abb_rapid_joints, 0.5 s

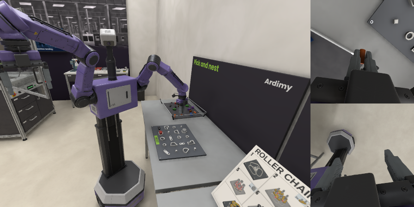R joints 157 -14 -72 77 78 -136 -11, 350 -473 1368, 0 0 -100, 0 -100 0, 94. L joints 139 -13 -45 121 72 -56 -70, 384 440 976, 6 -2 -100, -14 -99 1, 13. Torso joints 778. Base. Camera 996 -501 1515, -65 65 -39, 70 71 1
T_ROB_R: MoveAbsJ [157.3,-14.2,-71.7,77.2,78.2,-135.9,-10.7], vmax, fine, tool0;
T_ROB_R: g_MoveTo 94.0;
T_ROB_L: MoveAbsJ [138.9,-12.8,-45.5,121.2,72.5,-55.9,-70.4], vmax, fine, tool0;
T_ROB_L: g_MoveTo 12.8;
Set_torso [777.8];
Set_base [0.0,0.0,0.0];

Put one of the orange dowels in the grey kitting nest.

T_ROB_R: MoveAbsJ [157.4,-14.2,-71.6,77.1,78.3,-136.1,-10.4], vmax, fine, tool0;
T_ROB_L: MoveAbsJ [122.8,-10.1,-27.2,85.9,53.2,-101.7,10.2], vmax, fine, tool0;
T_ROB_L: g_MoveTo 0.3;
